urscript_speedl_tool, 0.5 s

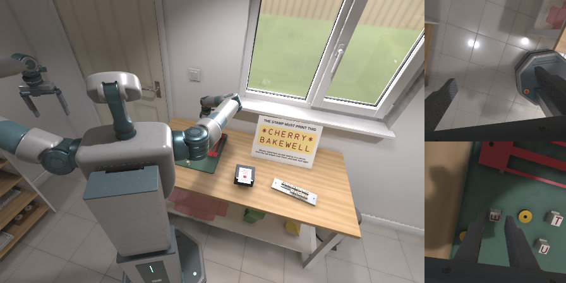R -9 1051 1272, 0 100 0, -16 0 -99, 32. L -784 655 893, 0 100 0, 98 0 18, 128. Base. Camera 1112, 3 67 74, 100 -4 0

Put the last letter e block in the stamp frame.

speedl(in_tool([0.001, 0.001, 0.055, -0.01, -0.01, 0.02]), a=5) # right
rq_move(192) # right
speedl(in_tool([0.000, 0.000, 0.000, 0.00, 0.00, 0.00]), a=5) # left
rq_move(0) # left
set_base([0.000, 0.000, 0.000])
